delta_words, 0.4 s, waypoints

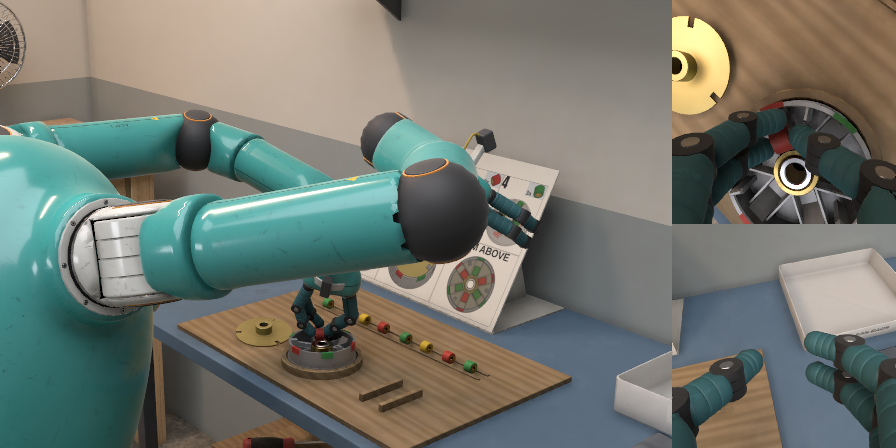R 237 388 1265, 73 57 37, 46 -1 -89, 27, tips 0 -23 146, 12 21 146, -12 22 146. L -20 614 1469, -15 91 39, 95 24 -20, 5, tips 0 12 146, 12 -7 146, -12 -13 147. Base. Camera 674, 0 29 96, 100 0 0

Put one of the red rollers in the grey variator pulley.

R near 1 close 1t500501500i500500500m500500501 L left 1 near 1 open 6t500504500i500497500m500497500 B500500500
